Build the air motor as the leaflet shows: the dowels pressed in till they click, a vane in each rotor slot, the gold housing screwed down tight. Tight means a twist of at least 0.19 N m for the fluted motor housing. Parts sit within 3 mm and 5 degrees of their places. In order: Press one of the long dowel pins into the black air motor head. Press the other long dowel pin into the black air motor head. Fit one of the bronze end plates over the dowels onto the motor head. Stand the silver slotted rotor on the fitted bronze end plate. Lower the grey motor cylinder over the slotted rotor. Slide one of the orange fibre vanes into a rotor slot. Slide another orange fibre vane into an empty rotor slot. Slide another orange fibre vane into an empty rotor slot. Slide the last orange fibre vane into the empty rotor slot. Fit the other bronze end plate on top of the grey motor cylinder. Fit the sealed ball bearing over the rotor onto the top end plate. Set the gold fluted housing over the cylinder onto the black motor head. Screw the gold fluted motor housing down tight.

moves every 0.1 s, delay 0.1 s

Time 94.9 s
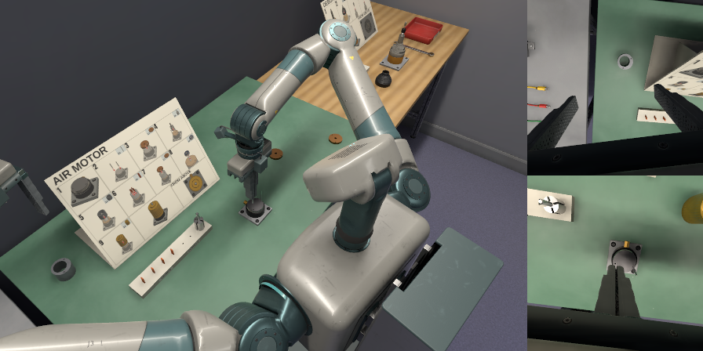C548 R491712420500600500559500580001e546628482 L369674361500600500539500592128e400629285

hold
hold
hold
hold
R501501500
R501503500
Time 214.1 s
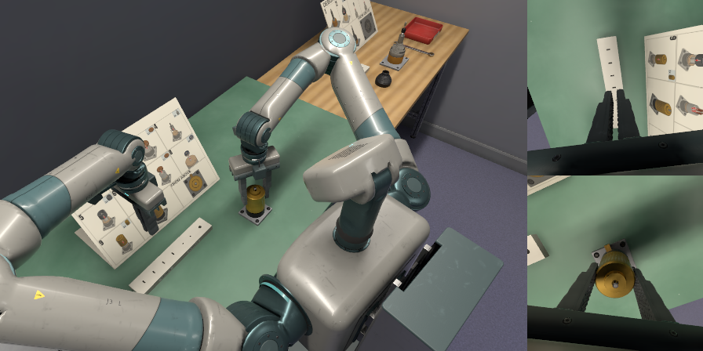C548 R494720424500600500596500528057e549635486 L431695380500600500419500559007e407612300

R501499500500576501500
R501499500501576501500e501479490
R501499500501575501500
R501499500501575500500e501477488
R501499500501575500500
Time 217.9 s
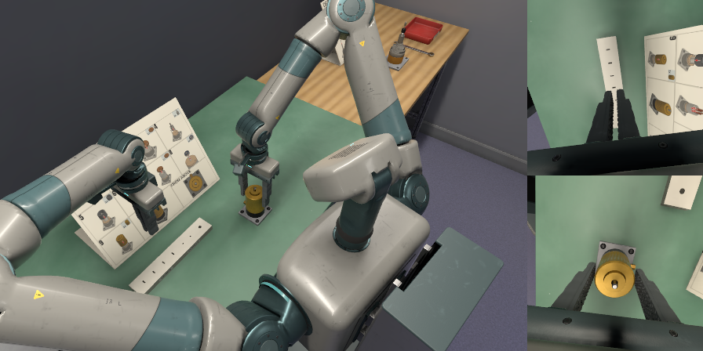C548 R494720424500600500417500556065e548596458 L431695380500600500419500559007e407611300

R502499500500464500500
R501499501500447500500
R501499501500435500500
R501500500500429500500
R501500500500426500500e502530527
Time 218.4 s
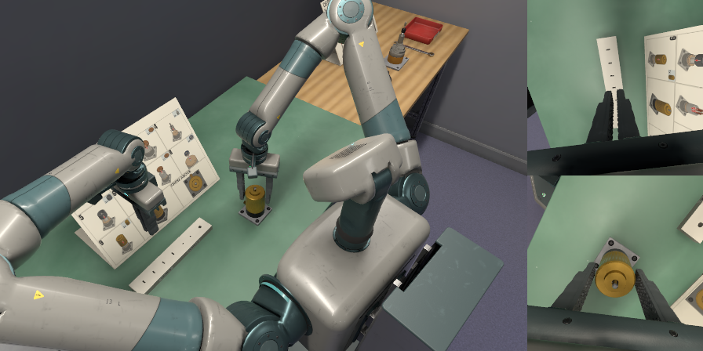C548 R494720424500600500401500510065e549602465 L431695380500600500419500559007e407611300

R501500500500425500500
R501499500500425500500
R501499500500425500500e501527521
R501499500500424500500
R501500500500424500500
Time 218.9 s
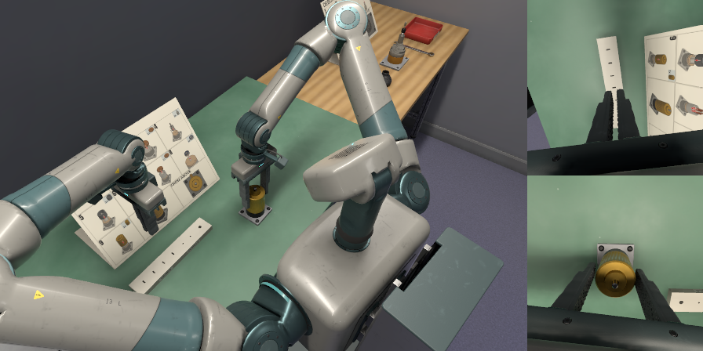C548 R494720424500600500438500421065e550614475 L431695380500600500419500559007e407611300

R501500499500424500500e500526517
R501500499500425500500
R501499499500425500500e500523513
R501499499500424500500
R501499500500424500500e499523512
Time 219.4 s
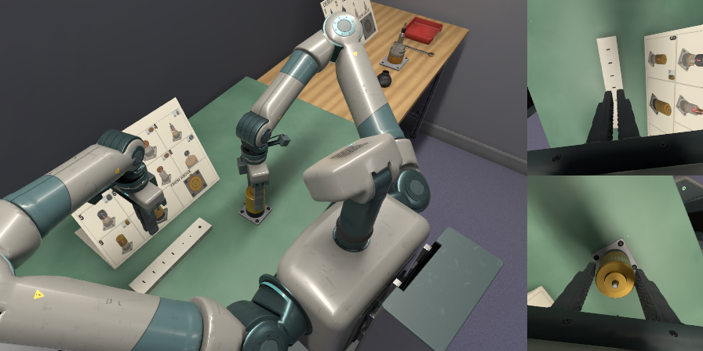C548 R494720424500600500535500406065e550623481 L431695380500600500419500559007e407611300

R501499500500424500500
R501500500500424500500e499521510
R501500500500424500500
R501500500500425500500
R501499500500425500500e497521507
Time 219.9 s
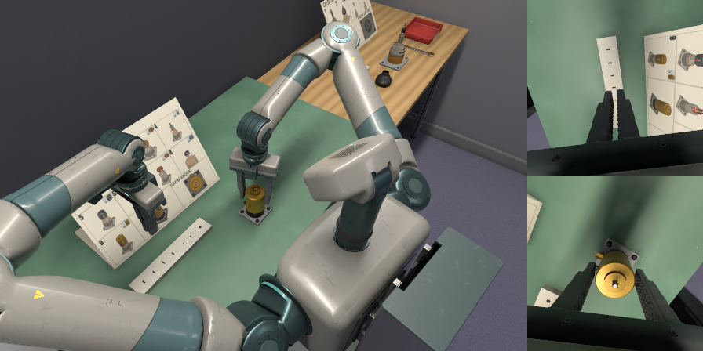C548 R494720424500600500598500482065e549632485 L431695380500600500419500559007e407611300

R501499500500425500500
R501499500501424500500e497518506
R501500499501424500500
R501500499501424500500e496518505
R501500499500428499500
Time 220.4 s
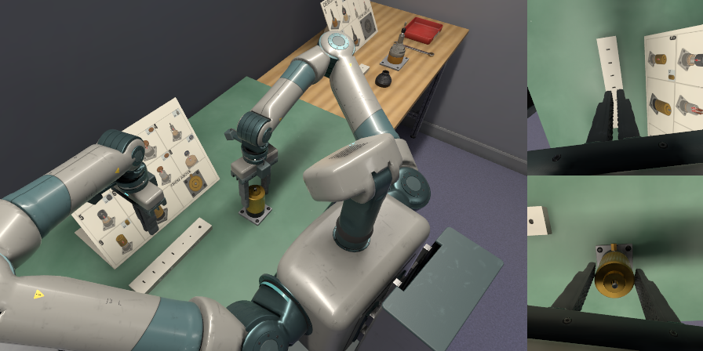C548 R494720424499600500567500574065e549639488 L431695380500600500419500559007e407611300

R501499500500437499500
R501499500500452500500e498511502
R501499500500470500500
R501499499500485500460
R501499499500495500460
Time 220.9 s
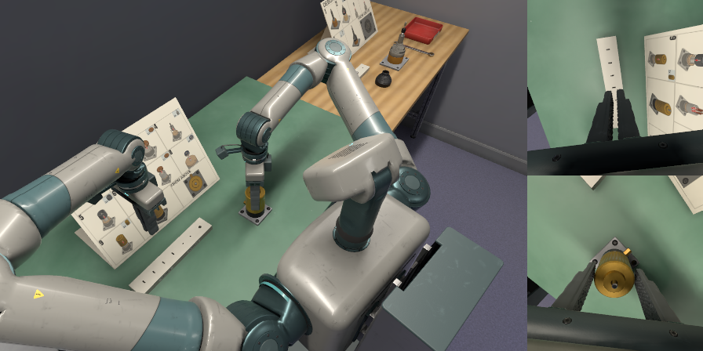C548 R494720424500600500494500600065e548645489 L431695380500600500419500559007e407611300

R501499499500499500460
R501499500501500500490
R501499500501506500490
R501499500501519500490
R501500500501536500500
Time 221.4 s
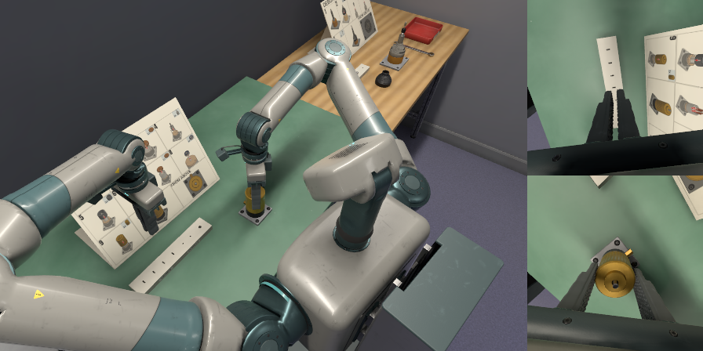C548 R494720424500600500492500600057e547645489 L431695380500600500419500559007e407611300

R501500500501553500500e501488497
R501500500501564500500
R501500500501571500500e503482496
R501500500501574500500
R501500500500575500500e503481494
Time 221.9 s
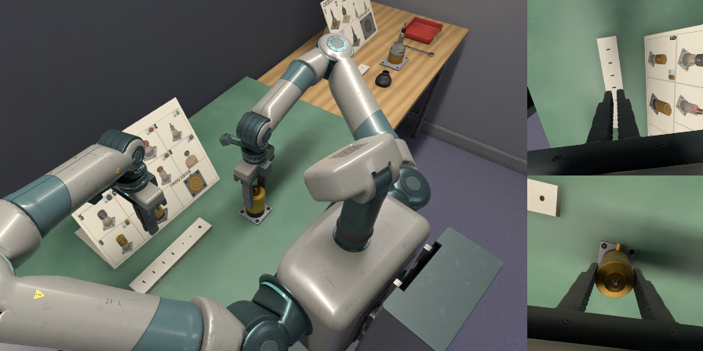C548 R494720424500600500562500578057e548641488 L431695380500600500419500559007e407611300

R501500500500575500500
R501500500500575500500e502480492
R501500500500576500500
R501500500500576500500
R501500500500576500500e501480491
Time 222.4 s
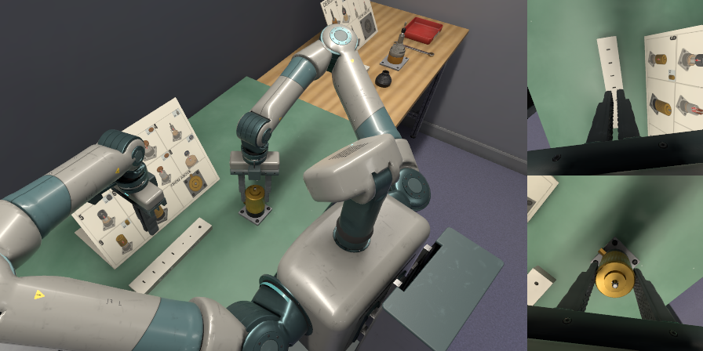C548 R494720424500600500599500488057e549633485 L431695380500600500419500559007e407611300

R501500500500575500500
R501500500500575500500
R501500500500575500500e500479489
R501500500500576500500
R501500500500576500500
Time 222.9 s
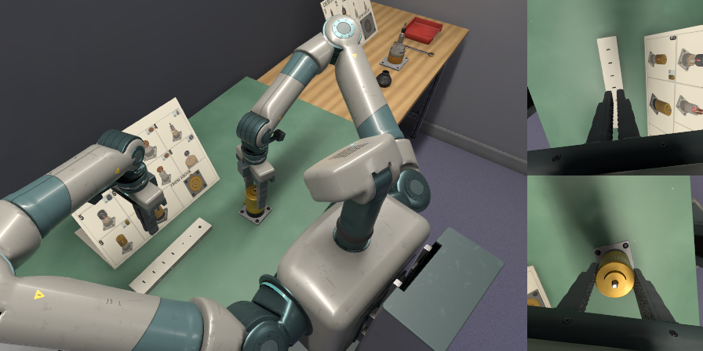C548 R494720424500600500542500409057e550625482 L431695380500600500419500559007e407611300

R501500500500576500500e500477486
R501500500500575500500
R501500500500575500500
R501500500500575500500e499475482
R501500500500576500500
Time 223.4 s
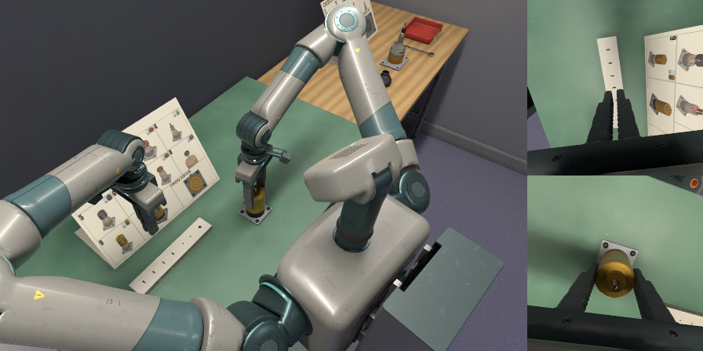C548 R494720424500600500445500417057e550616476 L431695380500600500419500559007e407611300

R501500500500576500500
R501500500500576500500
R501500500500575501500e496472474
R501500500500571501500
R501500500500563501500
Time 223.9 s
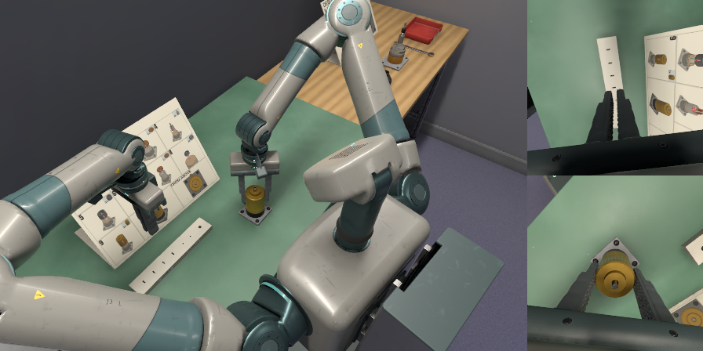C548 R494720424500600500400500504057e549605468 L431695380500600500419500559007e407611300

R501500500500548501500
R501500500500530500500
hold
hold
hold
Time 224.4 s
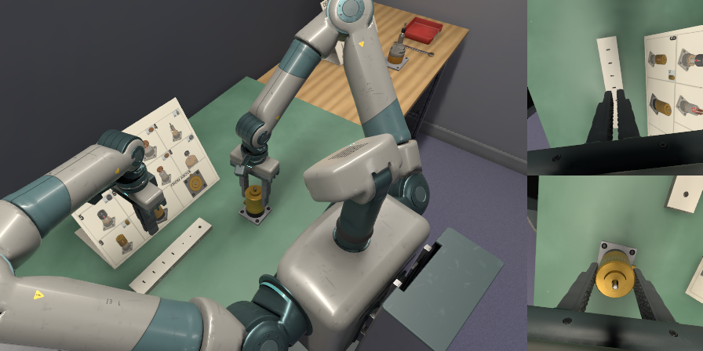C548 R494720424500600500415500553057e548598460 L431695380500600500419500559007e407611300

hold
hold
R501499500500500500510
R501499500500500500508
hold
hold
